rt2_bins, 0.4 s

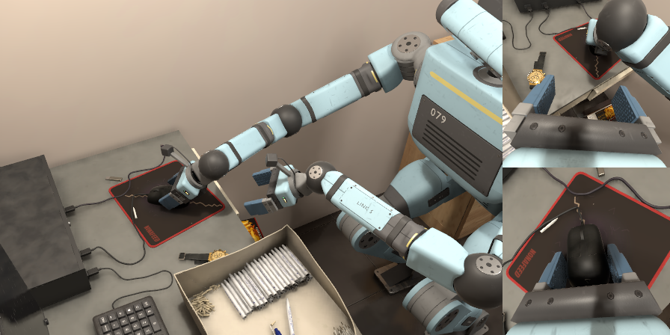R 830 -285 31, 55 -44 -71, -63 -78 0, 65. L 671 -104 119, 68 -56 -48, -63 -78 0, 94. Camera 1114 669 1009, -36 -65 -67, -88 47 2

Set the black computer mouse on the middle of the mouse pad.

0 127 128 127 128 128 128 0 128 128 128 128 128 128 0
